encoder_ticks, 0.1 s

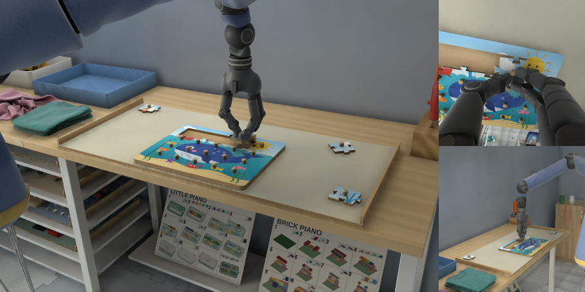R joints 111 30 -124 103 -63 12 -127, 768 -169 68, 0 0 -100, 30 -95 0, 0, tips 0 -11 177, 15 15 179, -15 8 177. Torso joints 604. Camera -133 -891 570, 67 60 -43, 65 -76 -4
3309,2393,632,3225,1329,2183,602,0,0,-11,177,15,15,179,-15,8,177,604

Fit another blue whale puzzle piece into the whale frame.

3305,2392,634,3222,1329,2182,616,0,0,-7,176,15,8,177,-15,9,177,604
